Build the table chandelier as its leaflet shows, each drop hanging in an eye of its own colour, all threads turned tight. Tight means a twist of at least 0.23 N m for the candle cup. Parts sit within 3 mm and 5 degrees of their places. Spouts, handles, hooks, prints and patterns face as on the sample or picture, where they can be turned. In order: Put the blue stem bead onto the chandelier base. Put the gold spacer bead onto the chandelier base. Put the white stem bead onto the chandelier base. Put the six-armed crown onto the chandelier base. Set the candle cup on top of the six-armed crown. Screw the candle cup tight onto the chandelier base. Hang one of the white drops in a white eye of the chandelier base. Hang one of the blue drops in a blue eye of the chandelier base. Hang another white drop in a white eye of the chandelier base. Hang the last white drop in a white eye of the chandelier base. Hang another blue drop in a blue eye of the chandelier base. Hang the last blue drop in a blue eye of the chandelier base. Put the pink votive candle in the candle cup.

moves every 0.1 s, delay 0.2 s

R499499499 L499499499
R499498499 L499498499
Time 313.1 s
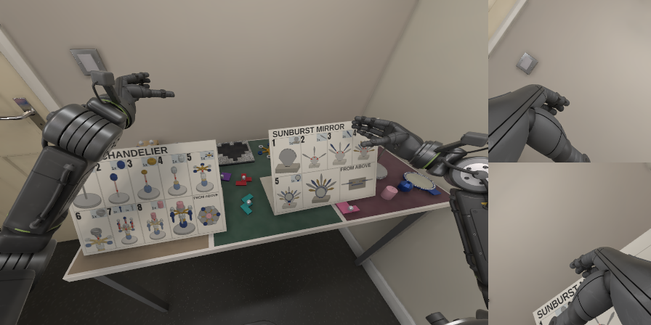C540 R574550337404507528527484595081t513490603i518589604m503590605r489590602l476588586e613599244 L448527352560510579576523439080t513510603i518411604m503411605r489410602l476412586e395581272 E491540

R499495499e500495501 L499495499e500496500
R500490499e500491500 L500490498e500491500
R500484498e500485500 L500484498e500485500
R500479498e500479500 L500479498e500480500
R499473498e500474501 L499474499e500475500
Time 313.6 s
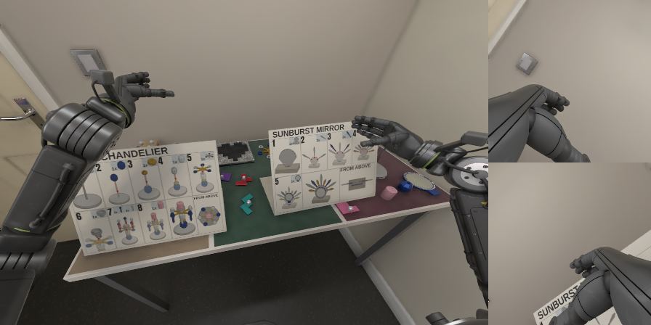C540 R574550337404507528527485595081t513490603i518589604m503590605r489590602l476588586e613598244 L448527352560510579576523439080t513510603i518411604m503411605r489410602l476412586e395581272 E491540

R499468499e501470502 L499468499e501471501
R499465499e502467502 L499465499e501468502
R499465499e502467502 L499465498e501468502
R500467499e501468501 L499467498e500469501
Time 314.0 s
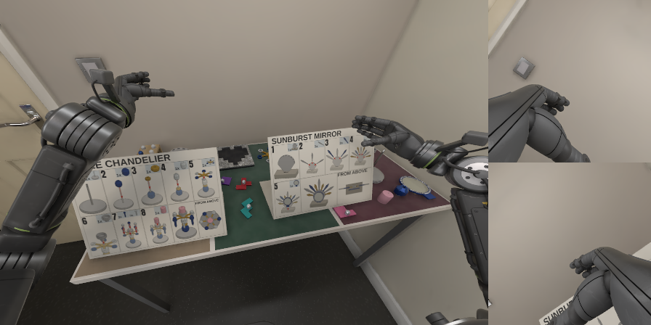C540 R574549337404507528527485595081t513490603i518589604m503590605r489590602l476588586e613598244 L448526352560510579576523439080t513510603i518411604m503411605r489410602l476412586e395580273 E491540

R500467499e501469501 L499468498e500469501
R499470499e500470500 L499470499e500471500
R499470498e500470500 L499470499e500471500
R499470498e500470500 L499470499e501471500
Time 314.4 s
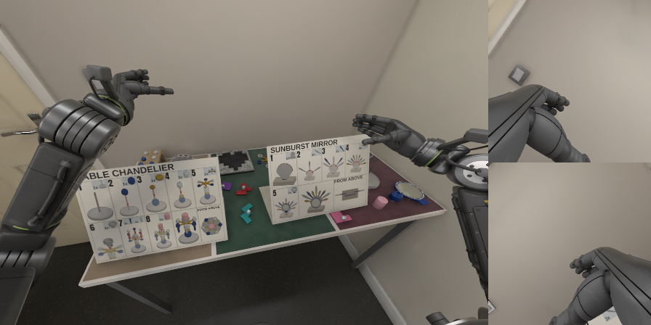C540 R575548337404507528527485595081t513490603i518589604m503590605r489590602l476588586e613598244 L448525352560510579576523439080t513510603i518411604m503411605r489410602l476412586e395580273 E491540

R499468498e500469501 L500469499e500470501
R499469499e500470501 L500470498e500470500
R499469499e500469501 L500469498e500470500
R499469499e500469501 L499468498e500470500
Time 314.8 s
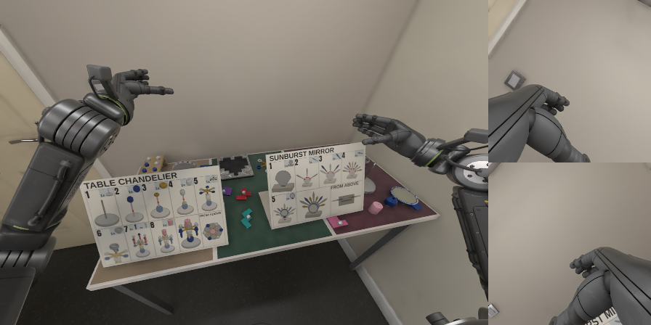C540 R574548337404507528527485595081t513490603i518589604m503590605r489590602l476588586e613598244 L448525352560510579576523439080t513510603i518411604m503411605r489410602l476412586e395580273 E491540

R500469498e500469500 L499469499e500470500
R500469498e500469500 L499469499e500470500
R500469498e500469500 L499469499e500470500
R499469499e500469501 L499469498e500470500
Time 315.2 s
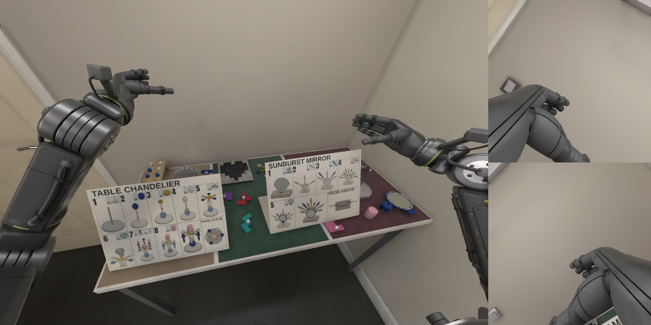C540 R574548337404507528527485595081t513490603i518589604m503590605r489590602l476588586e613598244 L449525352560510579576523439080t513510603i518411604m503411605r489410602l476412586e395580273 E491540

R499469499e500469501 L499469498e500470500
R499469499e500470501 L499470498e500470500
R499470498e500470501 L499470499e500471500
R499470498e500470501 L499470499e500471500
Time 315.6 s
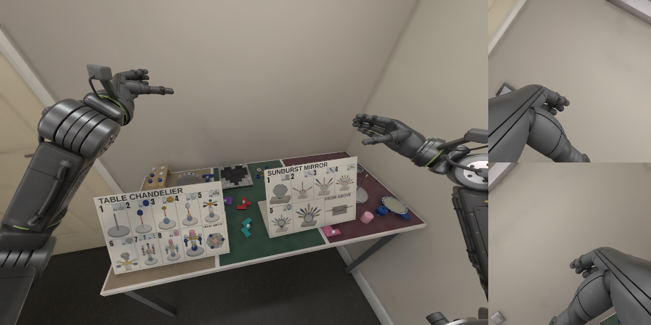C540 R574548337404507528527485595081t513490603i518589604m503590605r489590602l476588586e613598244 L448525352560510579576523439080t513510603i518411604m503411605r489410602l476412586e395580273 E491540

R499470498e500470500 L499470499e500471500
R499469499e500469501 L499470498e500471500
R499470499e500470501 L499470498e500471500
R499470499e500471501 L499471498e500471500
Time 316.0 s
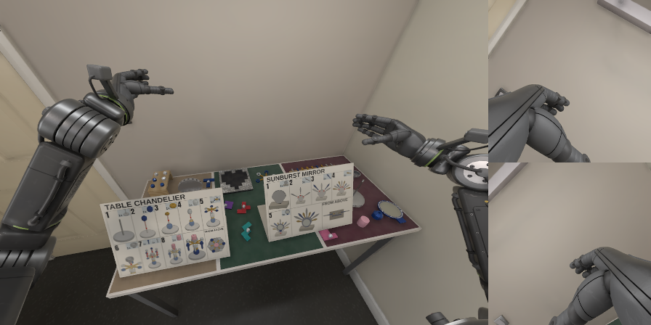C540 R574548337404507528527485595081t513490603i518589604m503590605r489590602l476588586e613597244 L448525352560510579576523439080t513510603i518411604m503411605r489410602l476412586e395579273 E491540

R500472498e500472500 L500472498e500472500
R500475498e499474499 L500475498e500474499
R500479498e498477498 L499479498e500478497
R499485498e498483499 L499485499e500484498
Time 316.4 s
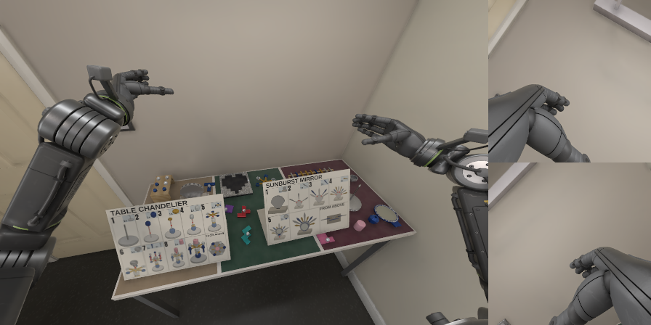C540 R574548337404507528527485595081t513490603i518589604m503590605r489590602l476588586e613598244 L448525352560510579576523439080t513510603i518411604m503411605r489410602l476412586e395580273 E491540

R499490499
R499495499
hold
hold
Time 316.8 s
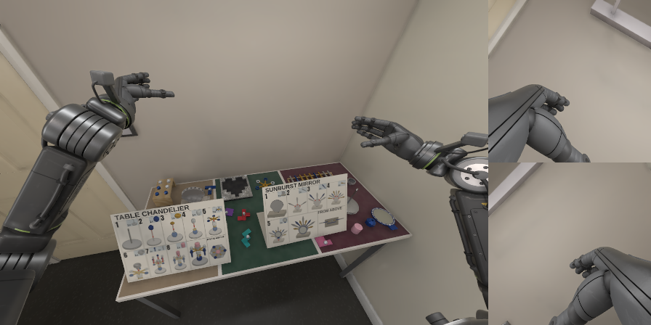C540 R574550337404507528527485595081t513490603i518589604m503590605r489590602l476588586e613599243 L448527352560510579576523439080t513510603i518411604m503411605r489410602l476412586e395581272 E491540

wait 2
L499499498
L496504499499500501500
L490514501496500502500e499508494
L482527502491500504500e498515488
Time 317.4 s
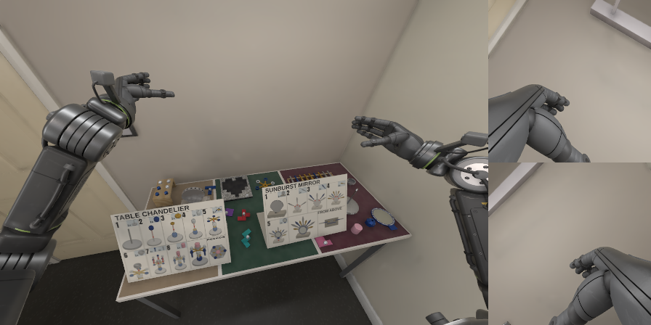C540 R575550337404507528527485595081t513490603i518589604m503590605r489590602l476588586e613599244 L448527352560510579576523439080t513510603i518411604m503411605r489410602l476412586e395581272 E491540

L473542503487500506500e497523481
L464557502483500508500e496529473
L456571498479501509500e495533465
L450583491476503511500e494536456
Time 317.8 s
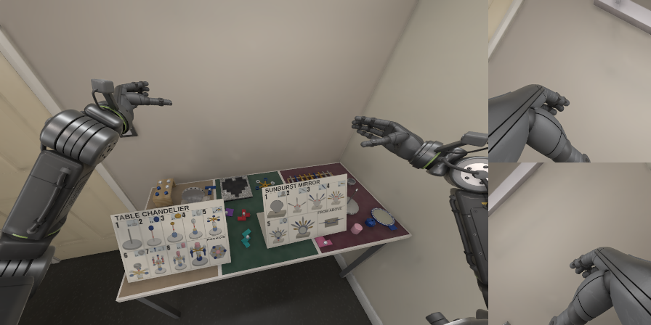C540 R575550337404507528527485595081t513490603i518589604m503590605r489590602l476588586e612599243 L445532352560516578575522438080t513510603i518411604m503411605r489410602l476412586e394585269 E491540

L446592482475506513500e494536448
R499499498 L443598471474509514500e493534440
L441599459474511515500e493530433
L440596448476513515500e494523428
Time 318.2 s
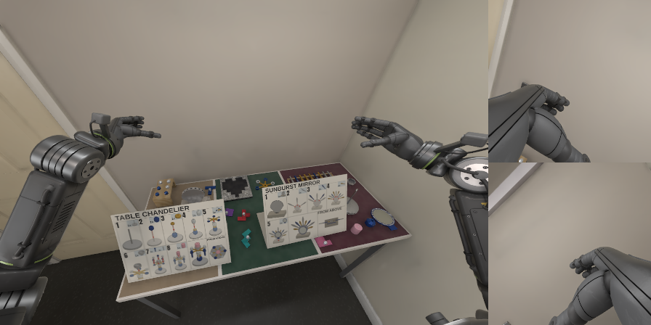C540 R575550337404507528527485595081t513490603i518589604m503590605r489590602l476588586e613599243 L430559351559542569571514431080t513510603i518411604m503411605r489410602l476412586e392596256 E491540

L442590437478516515500e494514424
L444580429480518515500e494505423
L447569424483519515500e494496425
L452555423486520515500e494488429
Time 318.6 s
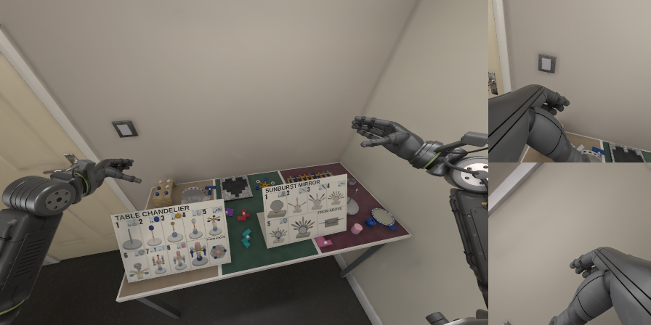C540 R575550337404507528527485595081t513490603i518589604m503590605r489590602l476588586e613599244 L412590337558566548560505420080t513510603i518411604m503410605r489410602l476412586e390604235 E491540

L456542425489520514500e494481434
L462530429492520514500e494476441
L467519436494519513500e494473449
L472511444496518512500e494472457
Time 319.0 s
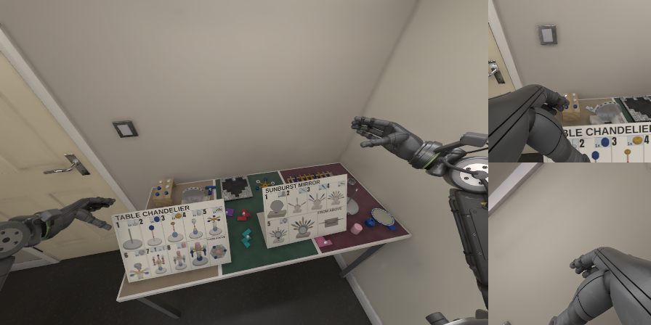C540 R575550337404507528527485595081t513490603i518589604m503590605r489590602l476588586e613599244 L396610314554581525542499409080t513510603i518411604m503410605r489410602l476412586e388603212 E491540

L477505454497516510500e494473466
L482501463499514508500e495476474
L487499473499511506500e496480481
L492498482500508504500e497486488
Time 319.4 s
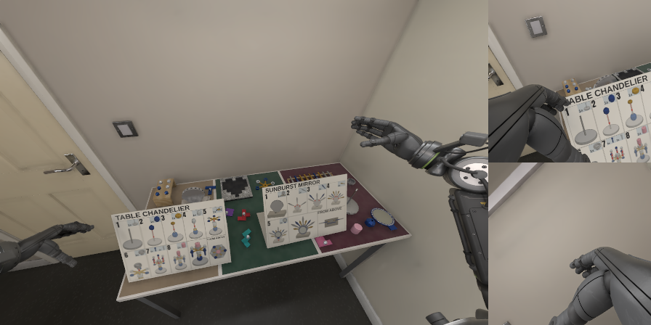C540 R574550337404507528527485595081t513490603i518589604m503590605r489590602l476588586e613599244 L386615295546588511524499403080t513510603i518411604m503410605r489410602l476412586e387595197 E491540

hold
L498499495
hold
hold
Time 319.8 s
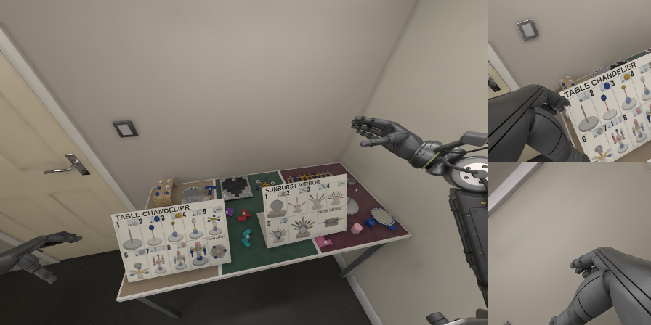C540 R574550337404507528527484595081t513490603i518589604m503590605r489590602l476588586e613599244 L382615288543590507515500401080t513510603i518411604m503410605r489410602l476412586e386590192 E491540

hold
hold
hold
L501499499
L501499498
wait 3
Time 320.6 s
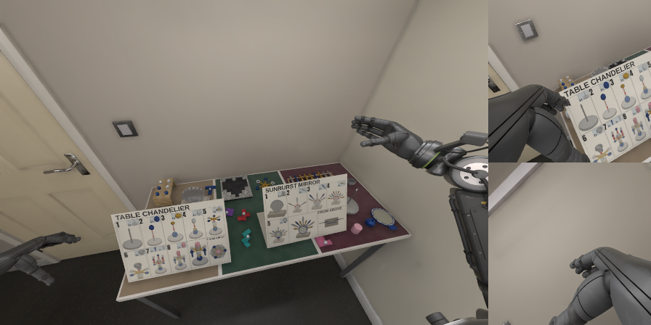C540 R574550337404507528527485595081t513490603i518589604m503590605r489590602l476588586e613598244 L382615288542590506514500401080t513510603i518411604m503410605r489410602l476412586e386589192 E491540

hold
R499499499499500502500
R497500499497498508500
R494500498493496517500e497504496
R491501498487493529500e495506494
R489502498480491543500e494508490
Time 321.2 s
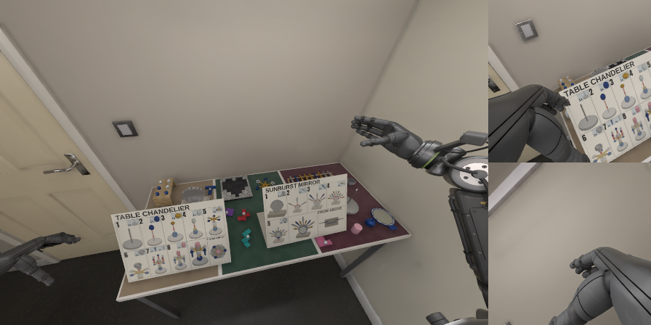C540 R574550337404505528527486595081t513490603i518589604m503590605r489590602l476588586e613599244 L382615288542590506514500401080t513510603i518411604m503410605r489410602l476412586e386589192 E491540

R489505499472488556500e491512488
R493509502465485569500e489515485
R498517506458483580500e487516482
R505529510450481591500
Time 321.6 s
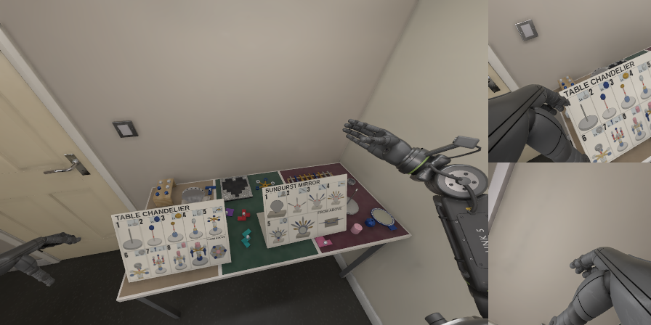C540 R571549337406472522519512597081t513490603i518589604m503590605r489590602l476588586e611601242 L382615288542590506514500401080t513510603i518411604m503410605r489410602l476412586e386589192 E491540

R511546514444480600500
R512567516438480608500
R509589514435481614500
R500610507432484618500
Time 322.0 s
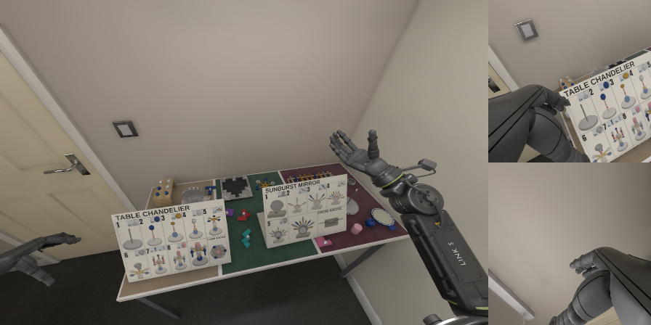C540 R572553339446422532477550583081t513490603i518589604m503590605r489590602l476588586e606607236 L382615288542590506514500401080t513510603i518411604m503410605r489410602l476412586e386589192 E491540

R487627495431489620500e480513467
R470636480430494619500e480510467
R454636463430501616500e480508467
R440626447431508609500e480505468
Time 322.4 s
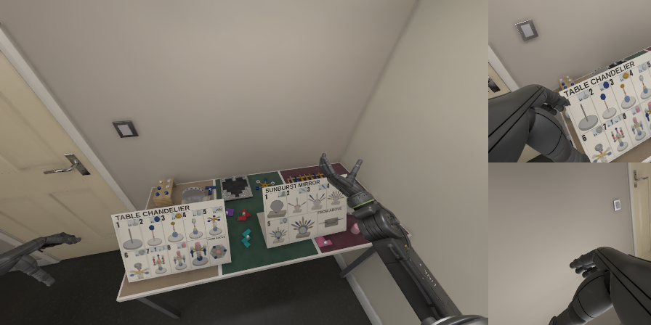C540 R577586345534461586408507540081t513490603i518589604m503590605r489590602l476588586e600612227 L382615288542590506514500401080t513510603i518411604m503410605r489410602l476412586e386589192 E491540

R430611434431513600500e481503470
R426592426434516589500e483501472
R427572424438517576500e485500475
R434553428444517563500e488499479
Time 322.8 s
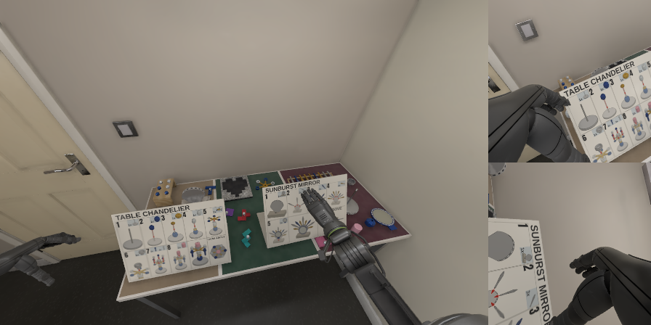C540 R561630332518566573446445564081t513490603i518589604m503590605r489590602l476588586e592615216 L382615288542590506514500401080t513510603i518411604m503410605r489410602l476412586e386589192 E491540

R443536436451515551500e490499483
R455523449460512538500e493499487
R468513463471508526500e495499492
R482507478482505515500e498499496
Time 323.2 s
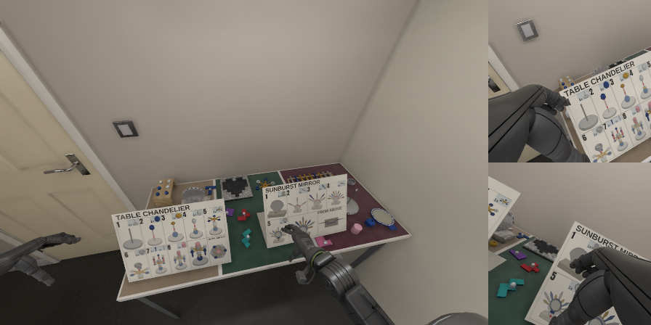C540 R537651308463590523495474596081t513490603i518589604m503590605r489590602l476588586e587615209 L382615288542590506514500401080t513510603i518411604m503410605r489410602l476412586e386589192 E491540

R492503489
hold
hold
hold
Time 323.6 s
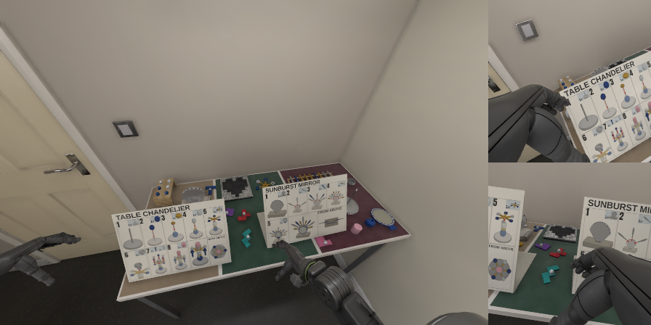C540 R528654298444582504506499600081t513490603i518589604m503590605r489590602l476588586e586615206 L382615288542590506514500401080t513510603i518411604m503410605r489410602l476412586e386589192 E491540

hold
hold
hold
R502499500
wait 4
R501500500 B505495494
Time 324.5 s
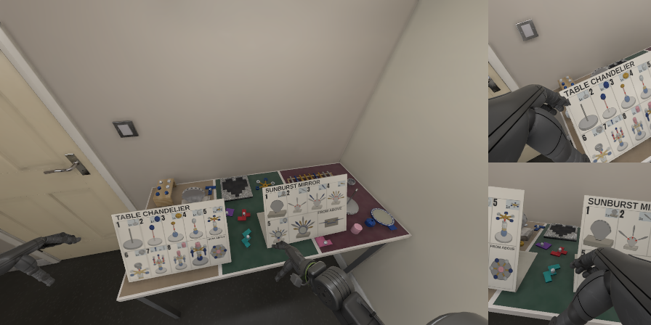C540 R528654298443582503506500600081t513490603i518589604m503590605r489590602l476588586e586615206 L382615288542590506514500401080t513510603i518411604m503410605r489410602l476412586e386589192 E491540

B513485482
L503499502499500501500 B522473470
B529464459
B535457451
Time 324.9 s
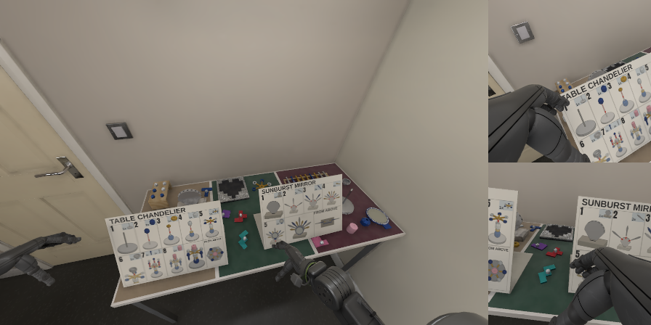C540 R529653299443582504506499600081t513490603i518589604m503590605r489590602l476588586e587615209 L383616289543590507514501401080t513510603i518411604m503410605r489410602l476412586e388590192 E491540

B538452446
B539450445
B538452446
B535456449
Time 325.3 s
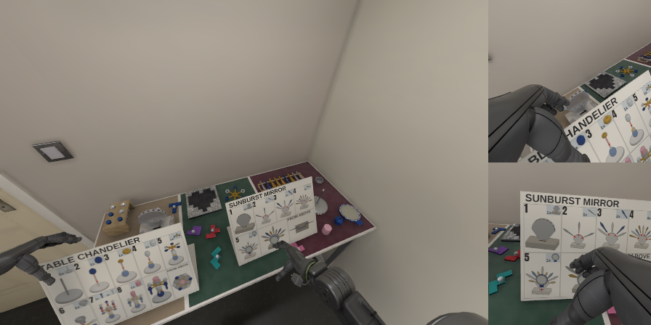C540 R529654298443582503506500600081t513490603i518589604m503590605r489590602l476588586e585614205 L383615288542591505514500401080t513510603i518411604m503410605r489410602l476412586e385589186 E491540

R500499498 B530462456
B523471467
B515482479
B507492490
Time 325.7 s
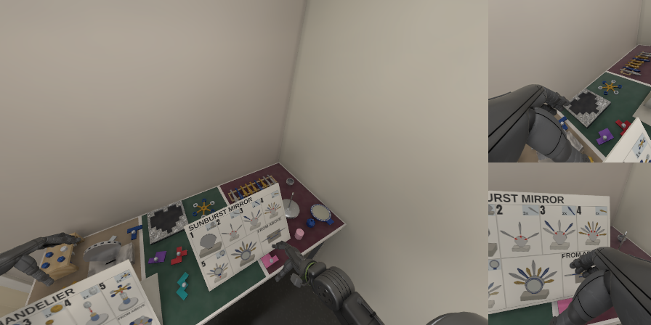C540 R528654298443582503506500600081t513490603i518589604m503590605r489590602l476588586e585615205 L382615287542591505514499401080t513510603i518411604m503410605r489410602l476412586e386589191 E491540

B507495492
B516491484
B529484470
B540477459
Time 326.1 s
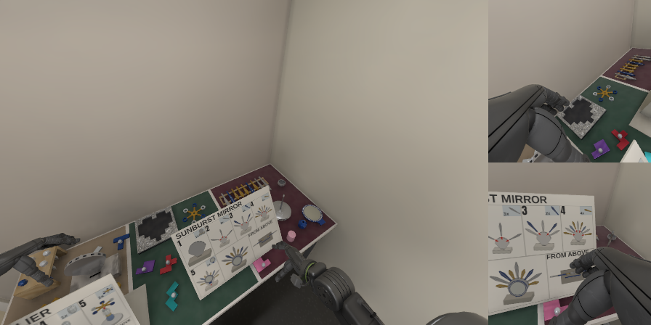C540 R528654299443582504506500600081t513490603i518589604m503590605r489590602l476588586e586615207 L382615288542591506514500401080t513510603i518411604m503410605r489410602l476412586e387589192 E491540

B547471451
B552467446
B553466443
B552467444
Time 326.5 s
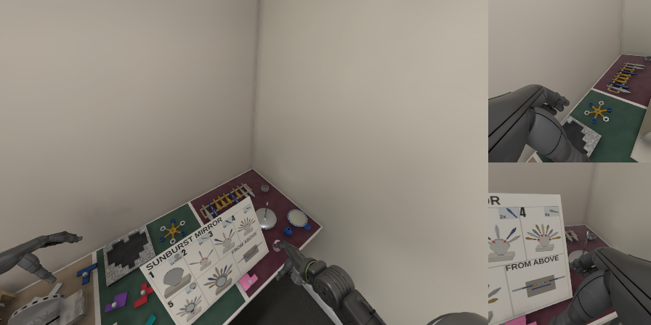C540 R529654299443582503506500600081t513490603i518589604m503590605r489590602l476588586e586615206 L383615288542591505514499401080t513510603i518411604m503410605r489410602l476412586e386589187 E491540

B547470449
B541475457
B532481467
B521488478
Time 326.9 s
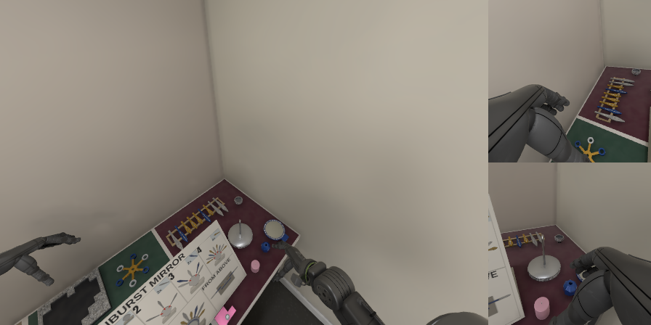C540 R528654298443582503506500600081t513490603i518589604m503590605r489590602l476588586e585615205 L382615287542591505514499401080t513510603i518411604m503410605r489410602l476412586e385589187 E491540

hold
hold
hold
hold
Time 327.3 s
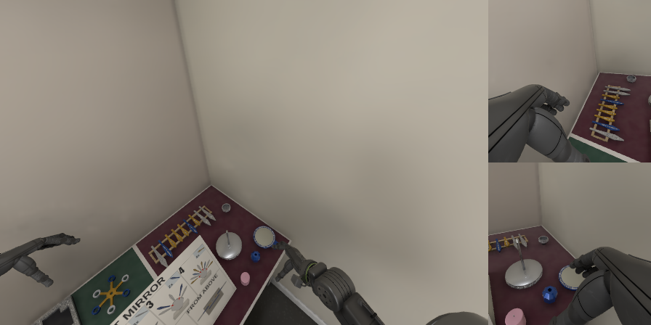C541 R528654297443582503506501600081t513490603i518589604m503590605r489590602l476588586e585614204 L382615286541591505514499401080t513510603i518411604m503410605r489410602l476412586e386589189 E491540

hold
hold
hold
hold
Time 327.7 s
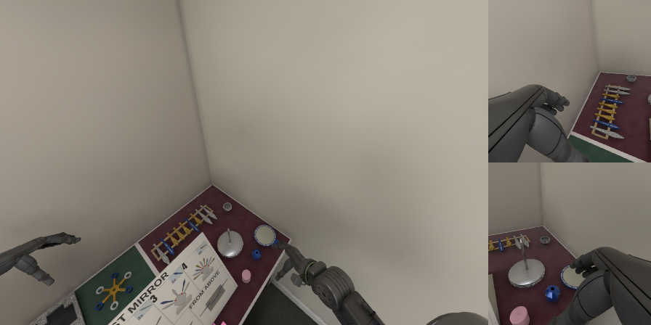C540 R528654298443582504506500600081t513490603i518589604m503590605r489590602l476588586e586615207 L382615288542591506514500401080t513510603i518411604m503410605r489410602l476412586e386589192 E491540

hold
E500502
E503518
E508545
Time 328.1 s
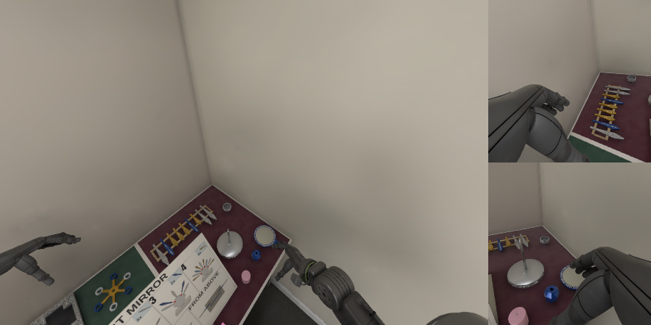C540 R528654298443582503506500600081t513490603i518589604m503590605r489590602l476588586e586615207 L382615288542591506514500401080t513510603i518411604m503410605r489410602l476412586e386589192 E491540

E512570
E514578
E511562
hold
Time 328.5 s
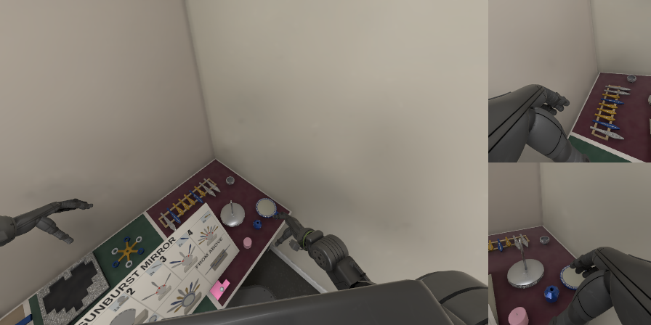C551 R530650300443582505509500600081t513490603i518589604m503590605r489590602l476588586e585610206 L384611294542591504511500401080t513510603i518411604m503410605r489410602l476412586e385585198 E493551

hold
hold
hold
hold
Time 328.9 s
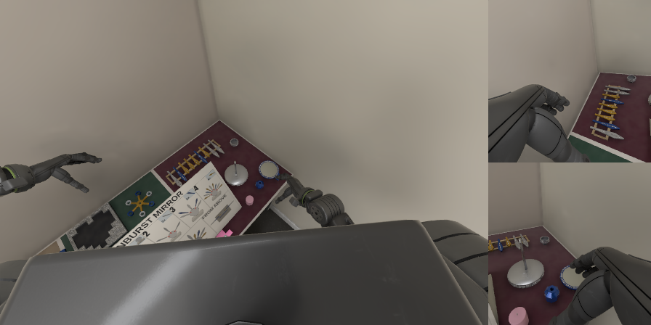C561 R533646302443582507512500599081t513490603i518589604m503590605r489590602l476588586e585607207 L386607300542591503508500400080t513510603i518411604m503410605r489410602l476412586e384581205 E495561

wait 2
Rm500498500
Ri498500500m500484499r500491501l500498501
Ri497500500m500463488r500464495l502480506
Ri496500500m501453468r502446473l505455497
Ri497500500m502464463r502455456l506448474
Rm502483472r502478462l504466460
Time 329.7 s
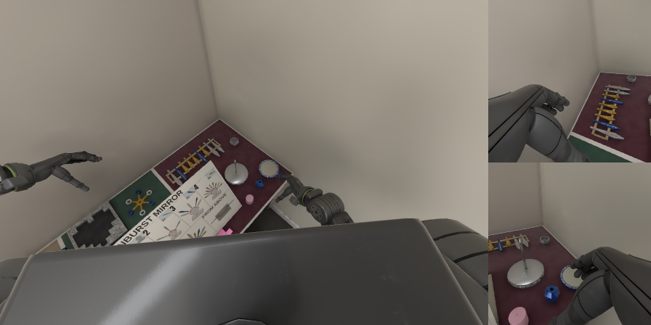C561 R533646302443582507512500599079t513490603i516589604m503572603r489578603l477583588e585607207 L386607300542591503508500400080t513510603i518411604m503410605r489410602l476412586e384581205 E495561

Ri499500500
Rm500498494l500499487
R501500500i500499500m500500496r500501496l500501495
R501503503t500506501i500494501r500501496 L500500496500498501500
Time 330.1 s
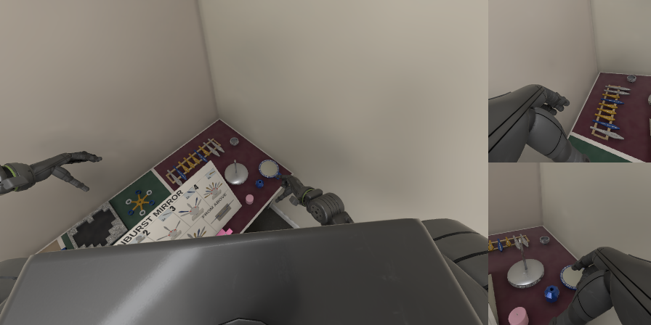C561 R533646302443582507512500599061t513489603i513589604m505537566r491533560l482532555e585607207 L386607300542591503508500400080t513510603i518411604m503410605r489410602l476412586e384581205 E495561

R500509507t500511501i500489501 L498502490501496501500
R500518515t500512501i500486501 L494505481501491502500
R499528523t500511500i500494500 L490508472502486504500
R499537531t500505500i500495500 L487511465501481505500
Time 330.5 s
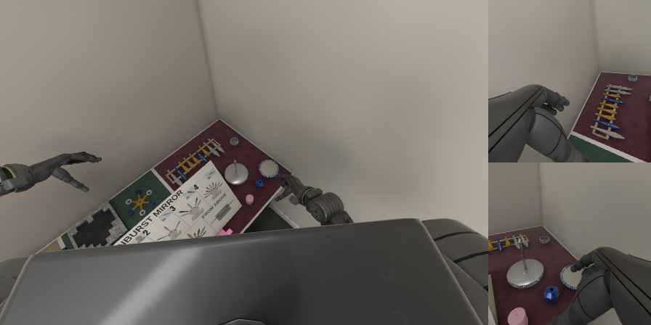C561 R533647303443582507512500599052t513495604i513582605m505537563r491534556l482533550e585607208 L386608300541591504509500400080t513510603i518411604m503410605r489410602l476412586e385582204 E495561

R498544537 L484513461501478506500
R496547538t500510500i500488500m500500499r500500499l500500499 L483513460501477507500
R493547535t500501500i500499500m500499500r501500500l500499500 L483513461501476507500
R491542527t500509500i500492500m500500499r500500499l501500500 L483513462500475507500
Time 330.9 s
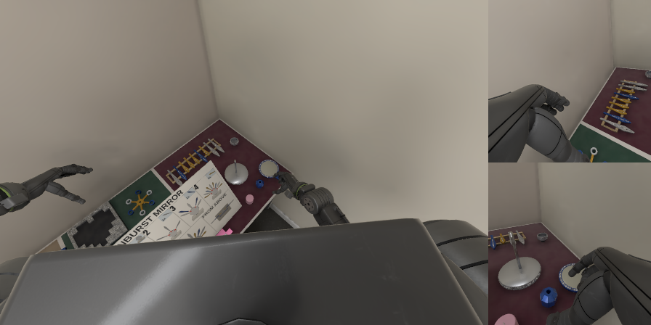C561 R532655310443582507512500599039t513504604i513574605m505537563r491534555l482533550e583612216 L383610292537592511523502403080t513510603i518411604m503410605r489410602l476412586e394586194 E495561

R490534518t500497500i500505500m500500501r500500501 L483513463500475507500
R492523509 L484513463499475507500e547520483
R495512504 L484512464499476507500e548523489
L485512464498475507500e546521492
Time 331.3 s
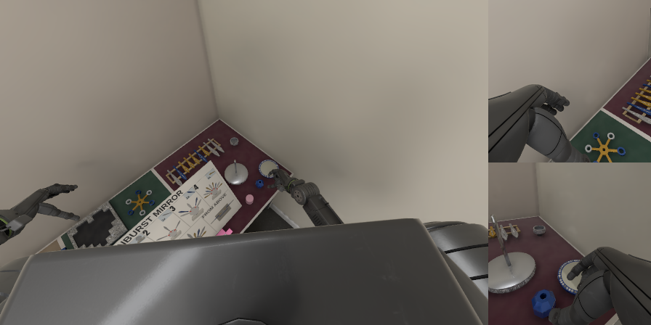C561 R529671320443582507512500599029t513510605i513567605m505537562r492534555l482533550e579617227 L376615279525595521550506414080t513510603i518411604m503410605r489410602l476412586e407589183 E495561

L485511465498475507500
Rm500500499 L485510465498475507500
L484509465497475507500e533507493
L484509464497476507500e531506495
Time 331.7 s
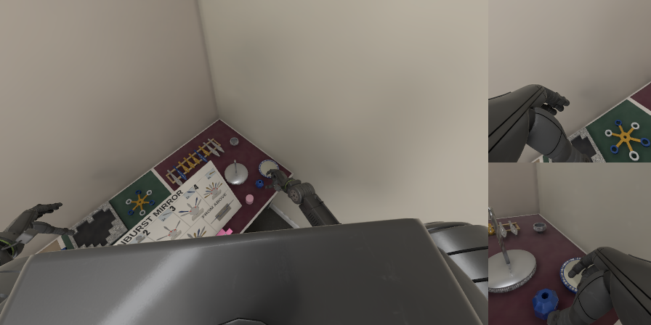C561 R528674322443582507512500599036t513506605i513572605m505537563r492534556l483533550e577617229 L370619268512596525571510430080t513510603i518411604m503410605r489410602l476412586e421596180 E495561

L484508463496476506500
L484507462496475506500
L484505462496475506500
L484504461495475506500
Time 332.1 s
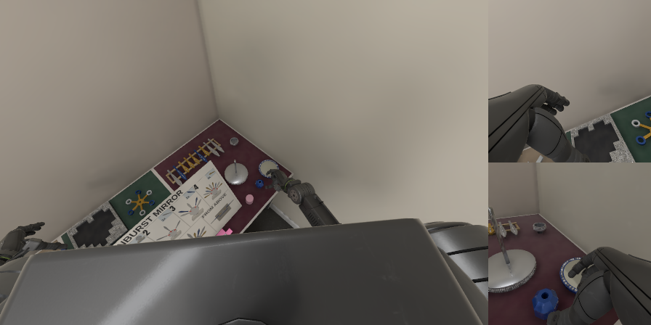C561 R528674322443582507512500599036t513506605i513572605m505537562r492534556l483533550e577618229 L364622257498597524586514450080t513510603i518411604m503410605r489410602l476412586e431598178 E495561

L485503460495475506500
L485501458495475505500
L484498456495475505500
L484496454494475504500
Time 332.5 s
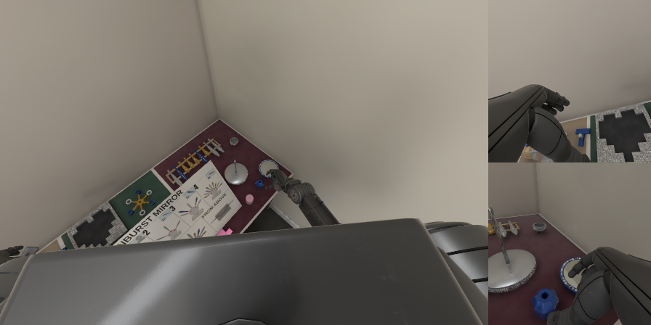C561 R528674322443582507512500599036t513506605i513572605m505537562r492534556l483533550e577618229 L359623245487598517595517474080t513510603i518411604m503410605r489410602l476412586e439602180 E495561

L484493451494475504500
L485490450494476504500
L487487449494477503500e500500500
L489486453494480503500e498498498
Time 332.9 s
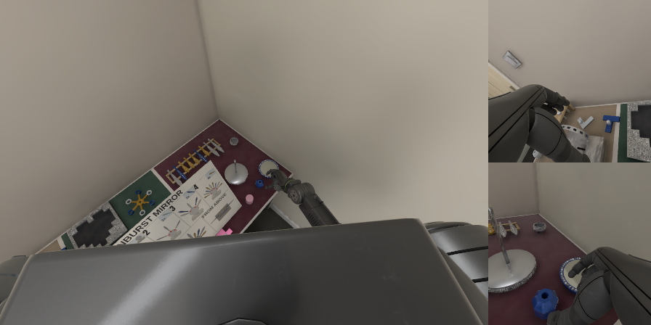C561 R528674322443582507512500599036t513506605i513572605m505537562r492534556l483533550e577618229 L353622231479597508598521499080t513510603i518411604m503410605r489410602l476412586e443604182 E495561

L492486461495484502500e496496496
L495489473497489501500
hold
L499497494499497500500
